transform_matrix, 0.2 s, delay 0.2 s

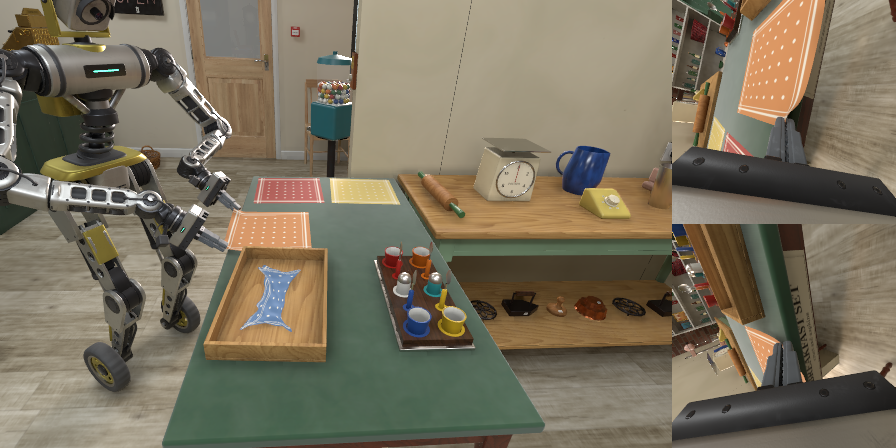R 543 -66 18, 70 42 -58, -49 -30 -82, 2. L 416 137 17, 84 7 -53, -49 -30 -82, 2. Base. Camera 1186 -693 543, -39 80 -46, 89 46 4
right matrix: 0.518 -0.494 0.698 0.543 -0.856 -0.299 0.423 -0.066 0.000 -0.816 -0.578 0.018; gripper: 0.002
left matrix: 0.218 -0.490 0.844 0.416 -0.951 -0.300 0.071 0.137 0.219 -0.818 -0.532 0.017; gripper: 0.002
base: 0.000 0.000 0.000

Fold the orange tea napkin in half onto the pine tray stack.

right matrix: 0.518 -0.487 0.704 0.546 -0.856 -0.291 0.429 -0.064 -0.004 -0.824 -0.567 0.052; gripper: 0.003
left matrix: 0.214 -0.479 0.851 0.419 -0.955 -0.287 0.079 0.139 0.206 -0.830 -0.519 0.051; gripper: 0.000
